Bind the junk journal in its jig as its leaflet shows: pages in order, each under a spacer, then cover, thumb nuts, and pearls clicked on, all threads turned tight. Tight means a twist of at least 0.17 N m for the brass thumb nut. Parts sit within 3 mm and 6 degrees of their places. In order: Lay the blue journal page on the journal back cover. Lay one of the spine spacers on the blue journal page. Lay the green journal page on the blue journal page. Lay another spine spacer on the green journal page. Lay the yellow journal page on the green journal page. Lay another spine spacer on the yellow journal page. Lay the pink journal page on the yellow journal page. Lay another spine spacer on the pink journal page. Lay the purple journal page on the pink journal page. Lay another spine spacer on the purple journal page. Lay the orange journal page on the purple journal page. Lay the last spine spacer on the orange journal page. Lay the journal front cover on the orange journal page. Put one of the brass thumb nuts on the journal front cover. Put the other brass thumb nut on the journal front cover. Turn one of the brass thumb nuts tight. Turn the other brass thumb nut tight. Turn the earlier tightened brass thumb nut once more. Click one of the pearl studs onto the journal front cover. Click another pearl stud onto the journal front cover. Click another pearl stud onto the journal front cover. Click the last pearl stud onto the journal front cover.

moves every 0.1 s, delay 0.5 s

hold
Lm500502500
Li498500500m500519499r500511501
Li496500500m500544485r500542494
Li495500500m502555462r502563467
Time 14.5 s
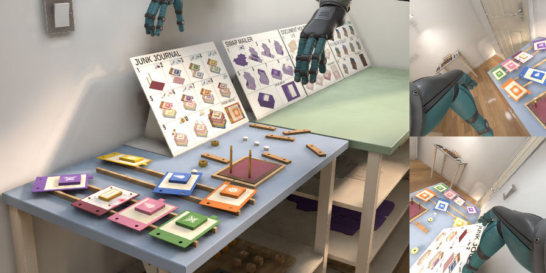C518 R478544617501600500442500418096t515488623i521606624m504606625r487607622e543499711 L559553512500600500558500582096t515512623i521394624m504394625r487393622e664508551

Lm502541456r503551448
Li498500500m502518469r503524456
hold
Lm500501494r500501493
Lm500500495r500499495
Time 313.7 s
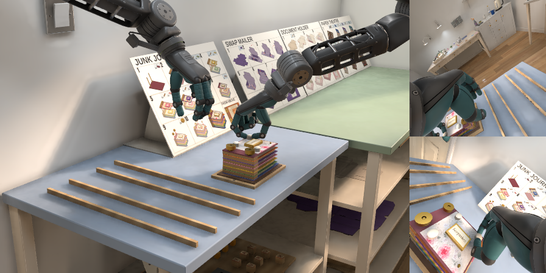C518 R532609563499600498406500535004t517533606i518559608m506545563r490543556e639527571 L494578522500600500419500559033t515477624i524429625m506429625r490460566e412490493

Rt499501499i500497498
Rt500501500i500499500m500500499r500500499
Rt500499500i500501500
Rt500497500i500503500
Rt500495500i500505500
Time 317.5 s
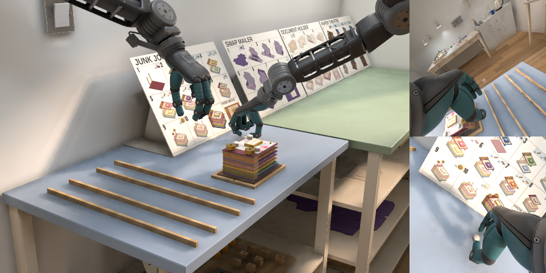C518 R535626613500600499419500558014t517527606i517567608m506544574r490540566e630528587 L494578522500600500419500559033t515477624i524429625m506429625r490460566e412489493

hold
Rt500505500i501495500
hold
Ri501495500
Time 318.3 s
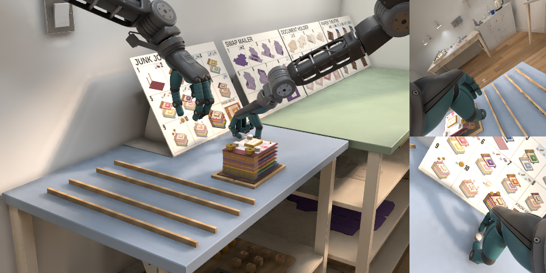C518 R534627614499600499419500559012t517528606i517567608m506544574r490540566e630529586 L494578522500600500419500559033t515477624i524429625m506429625r490460566e412489493

Rt501502498i501498498m500500498r500500498
Rt501503498i501497497m500500497r500500497
R500497500m500500497
R500492500t500504499i501496499m500500497r500500497
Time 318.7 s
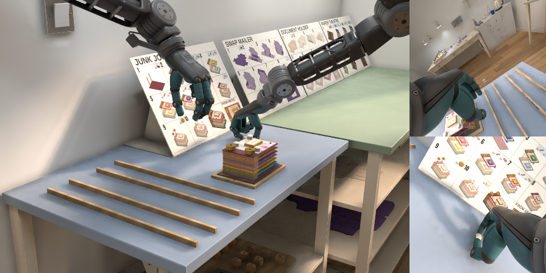C518 R534627614499600499419500559005t517532606i518560608m506544574r490540566e630529586 L494578522500600500419500559033t515477624i524429625m506429625r490460566e412489493

R501485496i500495499m500500497r500500497
R503480488m500500497
R505480474m500500497r500500497
R507482461e517493485
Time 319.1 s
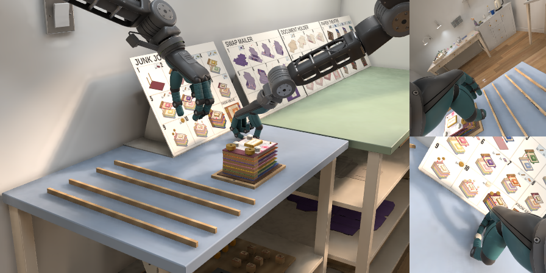C518 R535627614499600499419500559004t518532605i519559607m506544572r490540564e630529586 L494578522500600500419500559033t515477624i524429625m506429625r490460566e412489493

R509482452m500500497r500501497e518493480
R510481449e518493476
R510481448m500500497r500501498e517494473
R510481447e516494472
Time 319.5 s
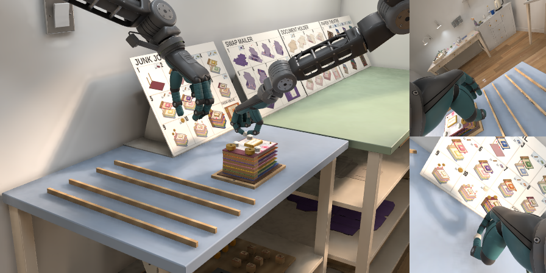C518 R535622612499600499419500559003t518533606i518559608m507544569r490540561e633527586 L494578522500600500419500559033t515477624i524429625m506429625r490460566e412489493

R510481447e515493472
R510481447i501495497m500501499r500502499e513492471
R509482448e512492470
R509485451e510492470
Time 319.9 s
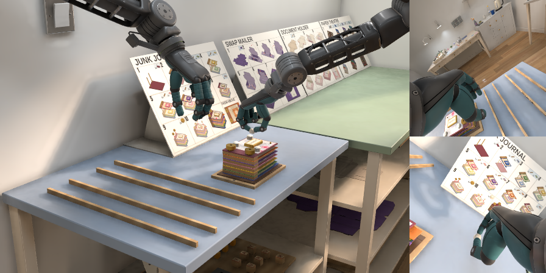C518 R538614594499600499419500559003t518533606i518559608m507544565r490541557e640524578 L494578522500600500419500559033t515477624i524429625m506429625r490460566e412489493

R507494459e506495474
R506504470e501498480
R503510483
R501509494
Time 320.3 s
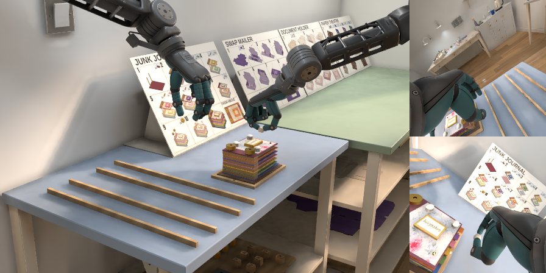C518 R542606572500600499419500559003t518533606i518559608m507544563r490542556e646521567 L494578522500600500419500559033t515477624i524429625m506429625r490460566e412490493

hold
R500502501
hold
hold
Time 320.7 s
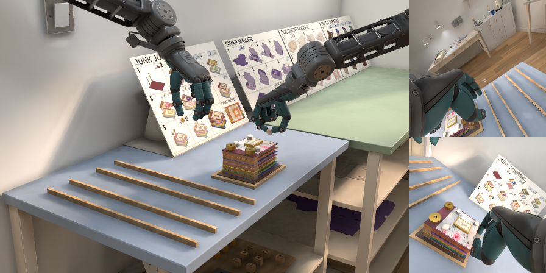C518 R545603555500600499419500559004t518533606i518559608m507545563r490544555e649519556 L494578522500600500419500559033t515477624i524429625m506429625r490460566e412490493

R500501500498500499500t499505497i501494497
R499502501496500498500t500507496i502492496
R499502501495500497500
R499502501495500497500t500508496
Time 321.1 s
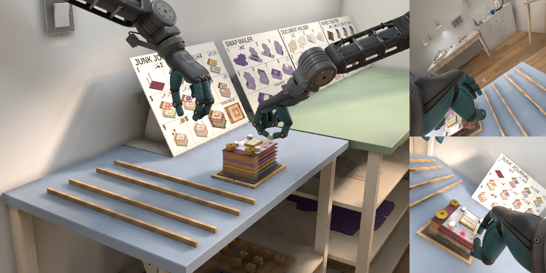C518 R545606554500600499419500559004t518533606i518559608m507545563r490544555e648519554 L494578522500600500419500559033t515477624i524429625m506429625r490460566e412490493

R500504500i501491495
R499505500499500499500
R500505500
R500505500
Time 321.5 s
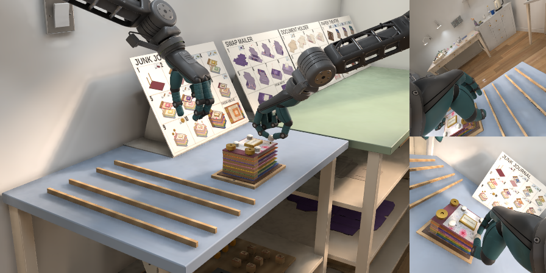C518 R545606554501600497419503559004t518533606i518559608m507545563r490544555e648520555 L494578522500600500419500559033t515477624i524429625m506429625r490460566e412490493

R500506500
R500507500
R500509500
R500510500
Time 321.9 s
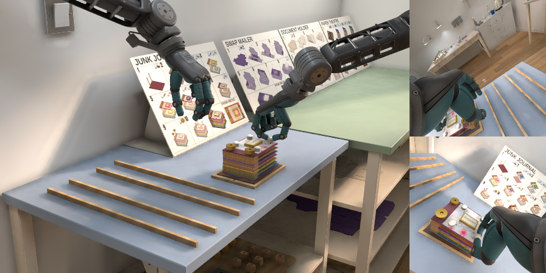C518 R545608554504600492419508558004t518533607i518559608m507545563r490544555e647521557 L494578522500600500419500559033t515477624i524429625m506429625r490460566e412489493

hold
hold
hold
R500503501t500505498i501493497
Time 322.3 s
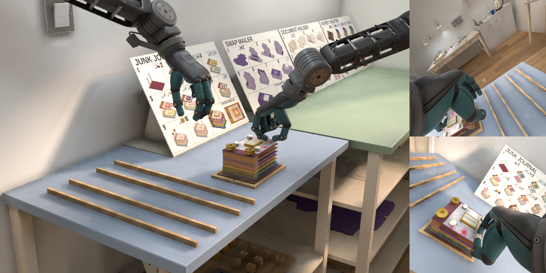C518 R545608554504600492419508558004t518533606i518559608m507545563r490544555e646521557 L494578522500600500419500559033t515477624i524429625m506429625r490460566e412489493

R500499500t500504499i501494498
R500498500500500500500t500503499i501495498
R500498500t500502499i501496498m500500501r500499501
R500498500t500501499m500500502r500499502
Rm500499503r500499503
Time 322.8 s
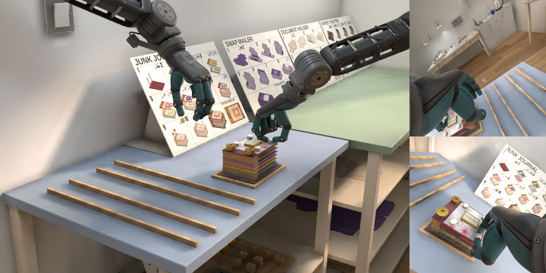C518 R545609554504600492419508558004t518533605i518559608m507545563r490544555e646522557 L494578522500600500419500559033t515477624i524429625m506429625r490460566e412490493

Rm500499503r500499503
Ri500497498m500499503
Rt500500499i500498499
Rt500500499i500499500m500500499r500500499
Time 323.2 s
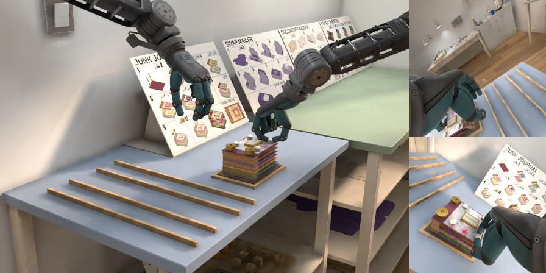C518 R545609554504600492419508558004t518533606i518559608m507545563r490543556e646521557 L494578522500600500419500559033t515477624i524429625m506429625r490460566e412490493

Rt500499500i500501500
Rt500497500i500503500
Rt500494502i500505500
Rt500496500i500506499m500500504r500499503
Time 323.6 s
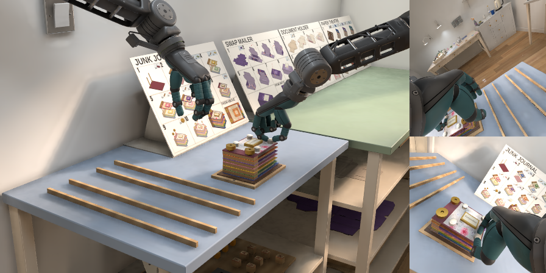C518 R545608554504600492419508558003t518533606i518559608m507544567r490542559e647521557 L494578522500600500419500559033t515477624i524429625m506429625r490460566e412489493

Ri499504499m500500506r500499505
Rt499500500m500500506r500499506
Rm500500504
R500496500m500500503r500500503
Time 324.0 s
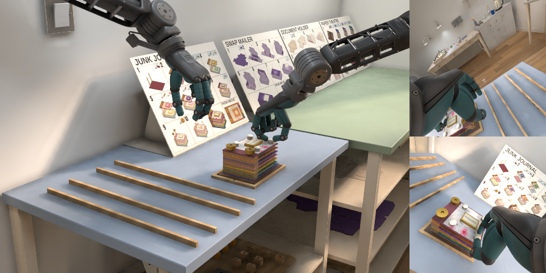C518 R545608554504600492419508558006t518531606i518561608m507544566r490542558e647521557 L494578522500600500419500559033t515477624i524429625m506429625r490460566e412489493

R500492501500501500500
R500486501500504500500
R499480500501507501500
R499476499502511501500
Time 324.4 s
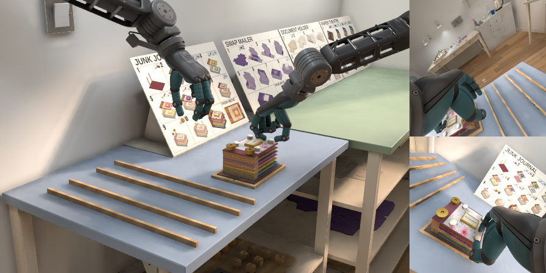C518 R545608554504600492419508558012t518528606i517566608m507544572r490541564e647521557 L494578522500600500419500559033t515477624i524429625m506429625r490460566e412489493

R500475499502514501500e503494480
R501473499502516501500
R500472499503516501500
R500471499503517500500
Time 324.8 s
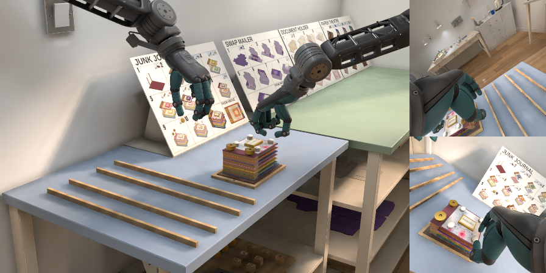C518 R545604554503600492421508561012t517528607i517566608m507543574r490541566e647520556 L494578522500600500419500559033t515477624i524429625m506429625r490460566e412490493

R500472499503517500500
R501475500503515500500e497499483
R501480500502512500500e497503496
R500486501502508500500e497504499
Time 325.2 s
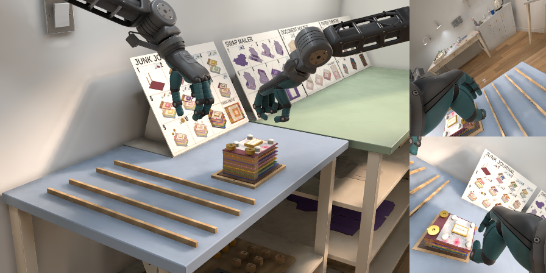C518 R545593554501600494435505576012t517528607i517566608m507543574r490541566e649517549 L494578522500600500419500559033t515477624i524429625m506429625r490460566e412489493

R500491500501505500500
R500495499
hold
hold
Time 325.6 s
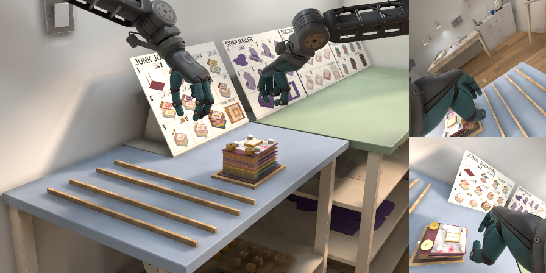C518 R546582554500600498453501588012t517528607i517566608m507543574r490541566e648515538 L494578522500600500419500559033t515477624i524429625m506429625r490460566e412489493

hold
hold
hold
hold
